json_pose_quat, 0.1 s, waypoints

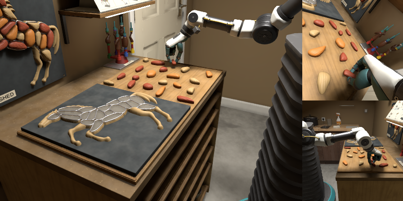R 552 -412 45, 0 0 -100, 96 28 0, 5, tips 15 33 124, 15 61 125, 6 44 69, -10 40 61, -20 39 55. Base. Camera 386 789 471, 20 -86 -47, -97 -22 -1
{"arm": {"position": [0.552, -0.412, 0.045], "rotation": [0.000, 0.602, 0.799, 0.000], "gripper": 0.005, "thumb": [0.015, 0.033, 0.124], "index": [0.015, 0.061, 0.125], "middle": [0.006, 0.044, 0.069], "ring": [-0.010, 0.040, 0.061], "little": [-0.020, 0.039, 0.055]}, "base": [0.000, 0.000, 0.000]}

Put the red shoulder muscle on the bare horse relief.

{"arm": {"position": [0.552, -0.412, 0.083], "rotation": [0.000, 0.605, 0.796, -0.001], "gripper": 0.000, "thumb": [0.016, 0.043, 0.121], "index": [0.017, 0.052, 0.122], "middle": [0.006, 0.044, 0.066], "ring": [-0.009, 0.040, 0.058], "little": [-0.021, 0.040, 0.052]}}
